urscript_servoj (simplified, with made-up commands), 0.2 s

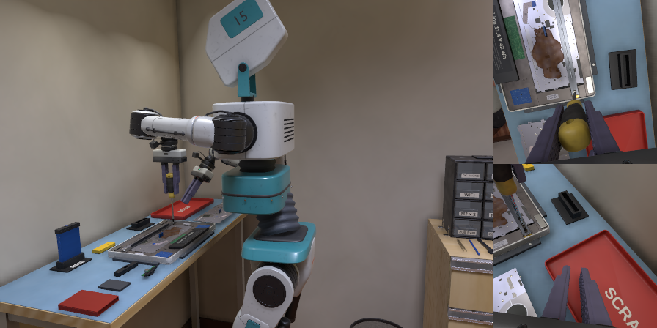R joints 2 44 3 114 -111 79 -32, 460 -275 72, 40 47 -78, 76 -65 0, 16. L joints 95 -10 -95 68 -83 87 164, 436 -121 152, 0 0 -100, 100 -6 0, 33. Torso joints 374. Base. Camera -278 1112 449, 30 -94 -14, -95 -30 -2
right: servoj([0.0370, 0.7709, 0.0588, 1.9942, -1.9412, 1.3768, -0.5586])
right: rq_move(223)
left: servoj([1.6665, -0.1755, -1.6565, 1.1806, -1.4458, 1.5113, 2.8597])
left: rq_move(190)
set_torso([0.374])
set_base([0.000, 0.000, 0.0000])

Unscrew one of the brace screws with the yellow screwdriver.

left: servoj([1.6732, -0.1740, -1.6460, 1.1824, -1.4438, 1.5219, 2.7388])
left: rq_move(209)
set_base([0.000, 0.000, 0.0002])
